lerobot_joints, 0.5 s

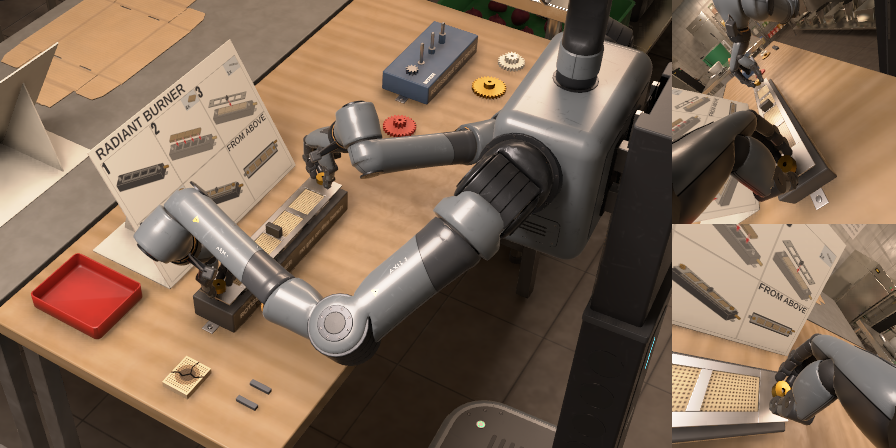R joints 22 12 -48 103 -13 -103 79, 522 -46 908, 1 -1 -100, 86 -50 1, 22, tips 16 25 124, 25 62 125, 6 65 125, -14 42 56. L joints 26 53 -20 89 93 -87 -73, 538 295 906, 0 0 -100, 6 100 0, 22, tips 16 -26 123, 25 -64 125, 6 -64 125, -14 -42 56. Torso joints 708. Camera -265 1338 2277, 35 -64 -69, -88 -48 0
{"right_j1.pos": 22.1, "right_j2.pos": 12.4, "right_j3.pos": -48.2, "right_j4.pos": 103.5, "right_j5.pos": -12.9, "right_j6.pos": -102.8, "right_j7.pos": 79.3, "right_grip.pos": 23, "right_thumb_x.pos": 16.4, "right_thumb_y.pos": 25.0, "right_thumb_z.pos": 123.8, "right_index_x.pos": 24.9, "right_index_y.pos": 62.1, "right_index_z.pos": 125.1, "right_middle_x.pos": 5.6, "right_middle_y.pos": 64.6, "right_middle_z.pos": 124.6, "right_ring_x.pos": -13.5, "right_ring_y.pos": 42.2, "right_ring_z.pos": 56.5, "left_j1.pos": 26.1, "left_j2.pos": 52.6, "left_j3.pos": -19.6, "left_j4.pos": 88.6, "left_j5.pos": 93.1, "left_j6.pos": -87.4, "left_j7.pos": -73.1, "left_grip.pos": 23, "left_thumb_x.pos": 16.5, "left_thumb_y.pos": -26.0, "left_thumb_z.pos": 123.3, "left_index_x.pos": 25.1, "left_index_y.pos": -64.0, "left_index_z.pos": 124.7, "left_middle_x.pos": 5.6, "left_middle_y.pos": -64.5, "left_middle_z.pos": 125.0, "left_ring_x.pos": -13.5, "left_ring_y.pos": -42.5, "left_ring_z.pos": 56.4, "t1.pos": 708.5}

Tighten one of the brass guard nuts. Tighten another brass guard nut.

{"right_j1.pos": 21.2, "right_j2.pos": 32.8, "right_j3.pos": -46.2, "right_j4.pos": 116.8, "right_j5.pos": 16.5, "right_j6.pos": -73.1, "right_j7.pos": 37.3, "right_grip.pos": 32, "right_thumb_x.pos": 16.9, "right_thumb_y.pos": 23.3, "right_thumb_z.pos": 123.6, "right_index_x.pos": 26.2, "right_index_y.pos": 70.2, "right_index_z.pos": 124.8, "right_middle_x.pos": 5.6, "right_middle_y.pos": 70.2, "right_middle_z.pos": 124.2, "right_ring_x.pos": -13.4, "right_ring_y.pos": 40.6, "right_ring_z.pos": 63.9, "left_j1.pos": 6.6, "left_j2.pos": 55.3, "left_j3.pos": -13.9, "left_j4.pos": 111.1, "left_j5.pos": 64.6, "left_j6.pos": -60.6, "left_j7.pos": -14.2, "left_grip.pos": 31, "left_thumb_x.pos": 16.5, "left_thumb_y.pos": -22.4, "left_thumb_z.pos": 123.3, "left_index_x.pos": 25.2, "left_index_y.pos": -69.0, "left_index_z.pos": 124.7, "left_middle_x.pos": 5.6, "left_middle_y.pos": -69.4, "left_middle_z.pos": 125.0, "left_ring_x.pos": -13.5, "left_ring_y.pos": -41.5, "left_ring_z.pos": 59.9, "t1.pos": 707.5}
